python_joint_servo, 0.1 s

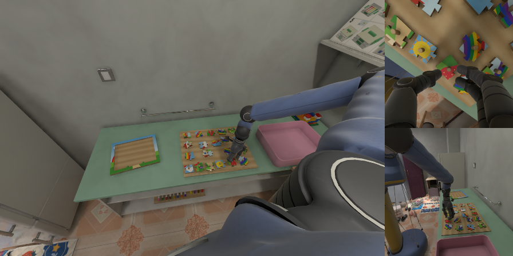R joints 86 82 -124 117 -56 -17 -166, 460 -564 64, 0 0 -100, 27 -96 0, 31, tips 0 -28 176, 15 26 178, -15 26 178. Torso joints 823. Base. Head -31 45. Camera 124 -52 901, 61 -36 -71, -51 -86 0
arm.servo_j([1.509, 1.427, -2.159, 2.038, -0.974, -0.290, -2.890])
arm.gripper.move(0.031)
arm.move_thumb(0.000, -0.028, 0.176)
arm.move_index(0.015, 0.026, 0.178)
arm.move_middle(-0.015, 0.026, 0.178)
torso.move(0.823)
base.move(0.000, 0.000, 0.000)
head.move(-0.537, 0.786)

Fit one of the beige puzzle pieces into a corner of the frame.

arm.servo_j([1.485, 1.418, -2.165, 2.026, -0.943, -0.298, -2.899])
arm.gripper.move(0.024)
arm.move_thumb(0.000, -0.024, 0.176)
arm.move_index(0.015, 0.023, 0.178)
arm.move_middle(-0.015, 0.023, 0.178)
